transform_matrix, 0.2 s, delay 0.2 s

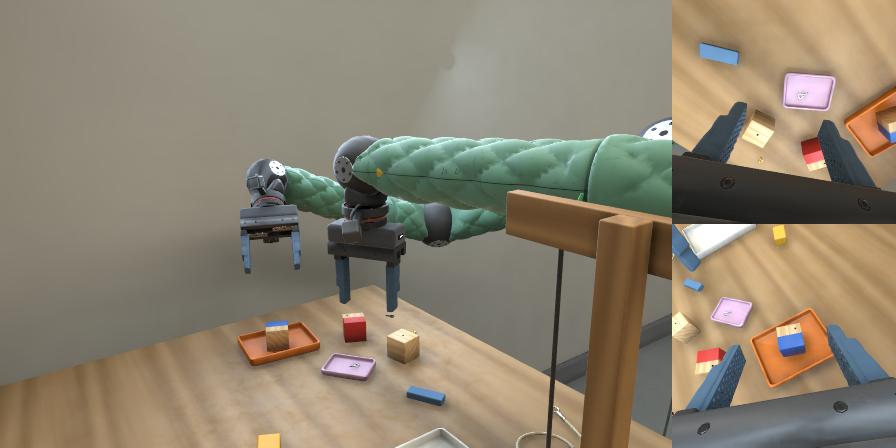R 883 -466 142, 25 74 -63, 95 -32 0, 80. L 804 -242 136, 0 0 -100, 58 -81 0, 70. Camera 1170 443 467, -41 -88 -26, -90 43 -5
right matrix: 0.198 0.949 0.247 0.883 0.596 -0.317 0.738 -0.466 0.778 0.000 -0.628 0.142; gripper: 0.080
left matrix: 0.814 0.581 0.003 0.804 0.581 -0.814 0.003 -0.242 0.004 0.000 -1.000 0.136; gripper: 0.070

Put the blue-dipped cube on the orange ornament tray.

done
